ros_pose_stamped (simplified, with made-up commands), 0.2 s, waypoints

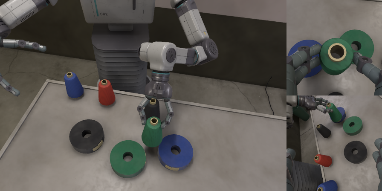R 616 -243 387, 11 78 -62, 80 -43 -41, 126, tips 0 -75 146, 12 74 147, -12 74 147. L 689 136 200, 61 -10 -79, -17 -99 -1, 48, tips 0 36 145, 12 -28 147, -12 -29 147. Camera 1058 57 814, -62 6 -78, 5 100 3
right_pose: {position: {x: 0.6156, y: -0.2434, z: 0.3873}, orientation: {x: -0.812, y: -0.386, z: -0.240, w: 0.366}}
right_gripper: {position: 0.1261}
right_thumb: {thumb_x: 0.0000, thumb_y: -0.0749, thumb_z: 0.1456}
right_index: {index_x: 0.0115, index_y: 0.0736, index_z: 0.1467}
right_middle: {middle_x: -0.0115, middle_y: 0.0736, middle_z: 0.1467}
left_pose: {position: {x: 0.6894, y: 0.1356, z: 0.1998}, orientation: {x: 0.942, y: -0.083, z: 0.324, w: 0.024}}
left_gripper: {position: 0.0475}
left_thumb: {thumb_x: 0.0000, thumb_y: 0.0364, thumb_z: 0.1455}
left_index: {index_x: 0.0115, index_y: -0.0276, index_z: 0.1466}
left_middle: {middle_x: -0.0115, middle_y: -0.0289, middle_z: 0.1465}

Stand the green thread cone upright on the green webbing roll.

right_pose: {position: {x: 0.6154, y: -0.2436, z: 0.3874}, orientation: {x: -0.812, y: -0.387, z: -0.240, w: 0.366}}
left_pose: {position: {x: 0.7146, y: 0.0900, z: 0.1982}, orientation: {x: 0.937, y: -0.114, z: 0.327, w: 0.039}}
left_gripper: {position: 0.0325}
left_thumb: {thumb_x: 0.0000, thumb_y: 0.0209, thumb_z: 0.1425}
left_index: {index_x: 0.0115, index_y: -0.0167, index_z: 0.1442}
left_middle: {middle_x: -0.0115, middle_y: -0.0175, middle_z: 0.1442}
